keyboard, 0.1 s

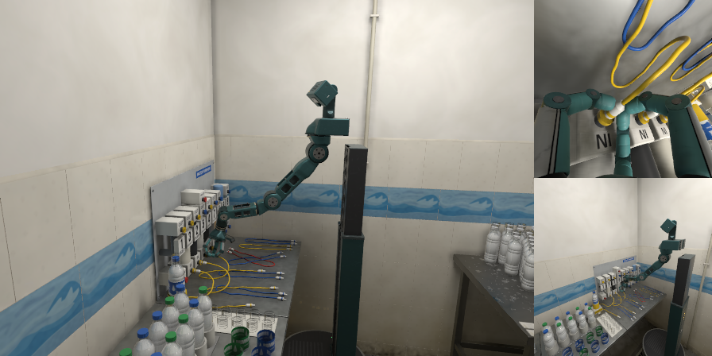R -289 764 1657, -28 85 -45, 3 -45 -89, 10, tips 0 -20 136, 9 5 135, -8 5 137. Base. Camera 849, 0 20 98, 100 -1 0

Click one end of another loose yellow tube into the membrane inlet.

> x9
